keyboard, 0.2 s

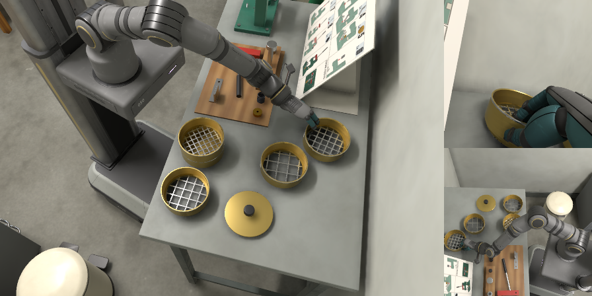R 251 849 586, 57 82 -4, 43 -34 -84, 0, tips 13 34 104, 18 46 105, 3 44 106. Base. Camera 882, -1 86 51, 100 2 0

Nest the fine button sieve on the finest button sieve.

> a5 r28 s2 e2 index 0 -1 0 middle 0 -1 -1
